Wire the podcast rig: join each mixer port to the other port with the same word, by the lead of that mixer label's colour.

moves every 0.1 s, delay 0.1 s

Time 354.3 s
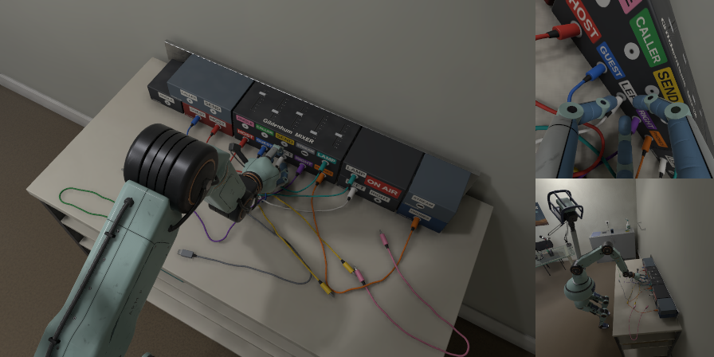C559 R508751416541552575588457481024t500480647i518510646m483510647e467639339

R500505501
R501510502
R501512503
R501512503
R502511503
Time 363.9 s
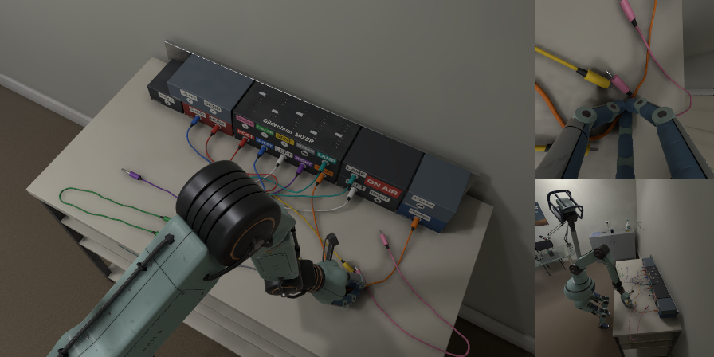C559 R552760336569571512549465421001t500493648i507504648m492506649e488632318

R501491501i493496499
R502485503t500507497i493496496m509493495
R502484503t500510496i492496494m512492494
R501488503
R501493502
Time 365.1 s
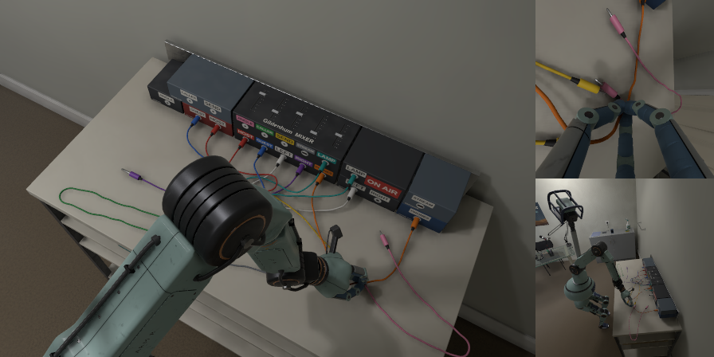C559 R553752337570571511548465420000t500494648i504504647m493506649e485626316

R507484509500514499500t500509495
R511486510500516500500i491494494m512491492
R513492511499517500500t500510495
R516497511499518500500m513491492
R518500510500518500500
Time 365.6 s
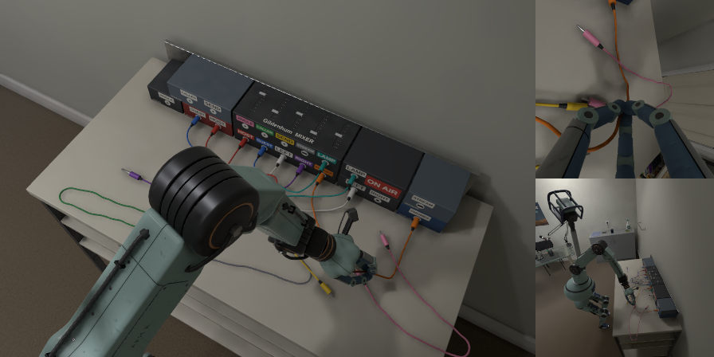C559 R558745342571570493526464410000t500494648i504504647m493505649e481626319

R519503508500518500500
R520505505500518500500
R523509500500517500500
R525512495500515500500
R524515491500513500500
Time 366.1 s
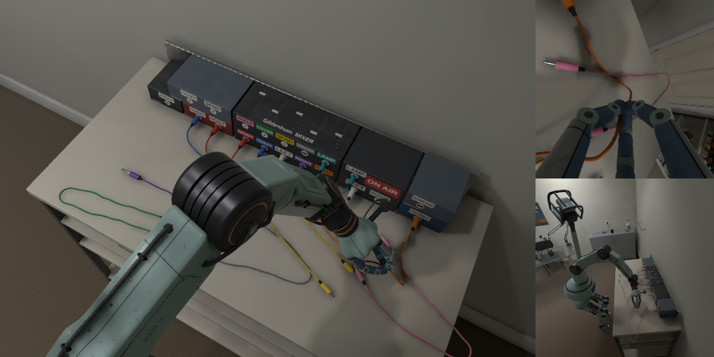C559 R569747345564571470496464407000t500494648i504504647m493506649e486639325

R522517490500511499500
R517517490500508499500
R511515491500505500500
R507511493500503500500
R504507496500502499500
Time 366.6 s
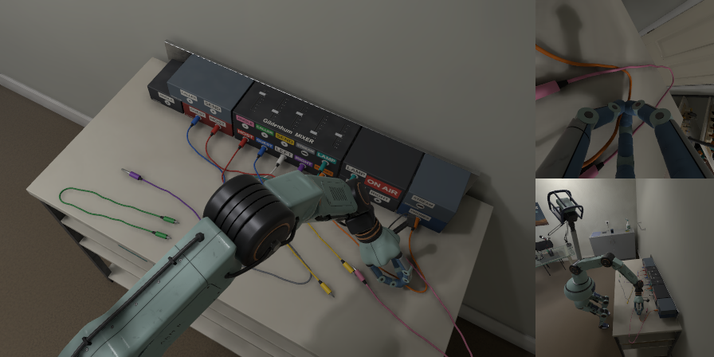C559 R579756340557571459479464409000t500494648i504504647m493506649e494653326

R502504498
hold
hold
hold
R500502500t500508496i492494495m511492493
R500504500t500504497i497497497m506495495
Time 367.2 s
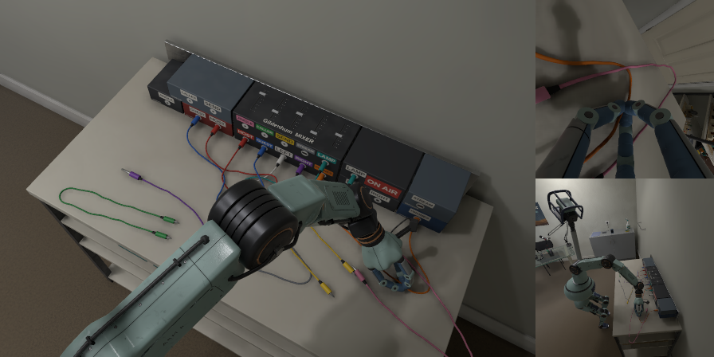C559 R580758339557570458477464410000t500494648i504504647m493506649e495655325

R500504500t500490499i510505500m493503498
Rt500487499i513506500m490504498
Rt500487499i513507500m489505498
Rt500490500i507504500m493503500
Rm497501500
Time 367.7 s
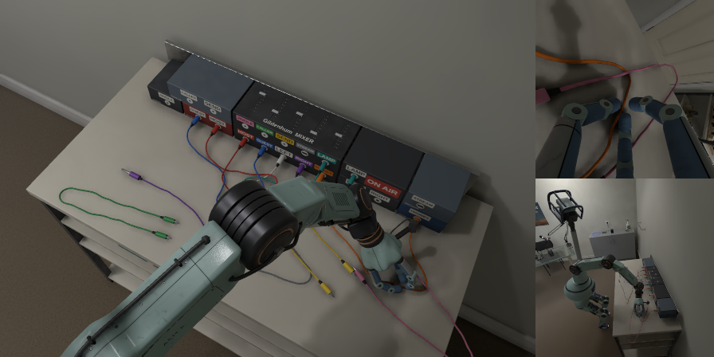C559 R580759339557570458477464410017t500484646i515508647m485509646e495656326

Rt500494501
Ri499499500
Rt500501500i495497498m505497498
Rt500504499i492495496m508496496
hold
Rt500503499m504498498
